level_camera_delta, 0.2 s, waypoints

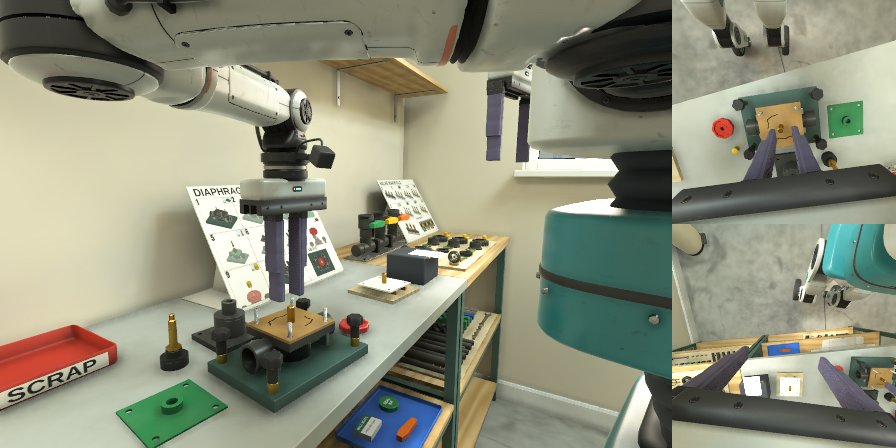R 346 -37 745, 0 100 0, -73 0 -68, 128. L -74 172 534, -1 100 0, -64 -1 -77, 28. Base. Camera 1113, 0 13 99, 100 0 0

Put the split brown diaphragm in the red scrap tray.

R500500500 L505508504500500500500 B500500500
